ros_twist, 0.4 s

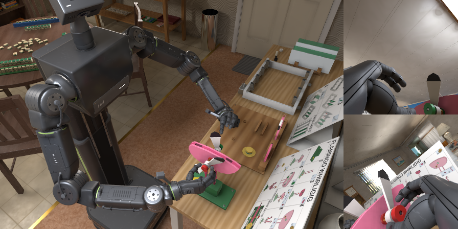R 535 -22 221, 0 100 -1, 99 0 15, 34, tips 13 16 104, 20 63 105, 5 63 105, -9 33 55, -18 33 49. L 519 183 221, 22 -97 0, -44 -10 -89, 36, tips 13 -15 105, 20 -64 106, 5 -64 106, -8 -34 55, -18 -33 50. Base. Camera 733 -494 981, -41 59 -70, 84 53 -4

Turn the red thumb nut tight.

right_twist: {linear: {x: -0.001, y: 0.000, z: -0.001}, angular: {x: -0.03, y: -0.89, z: -0.01}}
right_gripper: {position: 0.034}
right_thumb: {thumb_x: 0.000, thumb_y: 0.000, thumb_z: 0.000}
right_index: {index_x: 0.000, index_y: 0.000, index_z: 0.000}
right_middle: {middle_x: 0.000, middle_y: 0.000, middle_z: 0.000}
right_ring: {ring_x: 0.000, ring_y: 0.000, ring_z: 0.000}
right_little: {little_x: 0.000, little_y: 0.000, little_z: 0.000}
left_twist: {linear: {x: 0.000, y: 0.002, z: -0.001}, angular: {x: 0.00, y: 0.00, z: 0.00}}
left_gripper: {position: 0.036}
left_thumb: {thumb_x: 0.000, thumb_y: 0.000, thumb_z: 0.000}
left_index: {index_x: 0.000, index_y: 0.000, index_z: 0.000}
left_middle: {middle_x: 0.000, middle_y: 0.000, middle_z: 0.000}
left_ring: {ring_x: 0.000, ring_y: 0.000, ring_z: 0.000}
left_little: {little_x: 0.000, little_y: 0.000, little_z: 0.000}
cmd_vel: {linear: {x: 0.000, y: 0.000}, angular: {z: -0.002}}
